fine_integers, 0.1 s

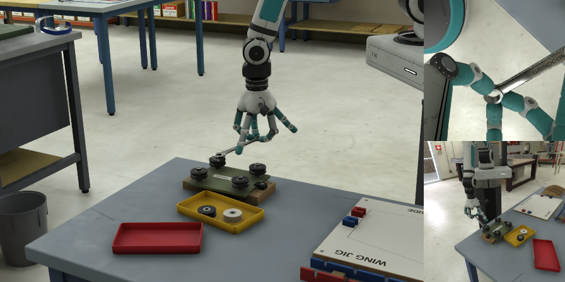R 466 -120 62, 0 0 -100, 49 -87 0, 15, tips 0 -15 131, 111 -36 131, 9 12 131, -10 13 131, -109 -36 132. Base. Camera 965 1485 690, -21 -91 -35, -97 24 -4
46593,-12049,6197,30361,8035,-56,1468,0,-1484,13121,11089,-3611,13105,855,1221,13136,-962,1313,13126,-10931,-3578,13243,0,0,0

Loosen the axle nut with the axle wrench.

46949,-11690,6109,30368,8039,-26,0,0,76,11748,11182,-3611,13055,-76,-36,11875,35,-47,11874,-11143,-3621,13085,1,-1,0
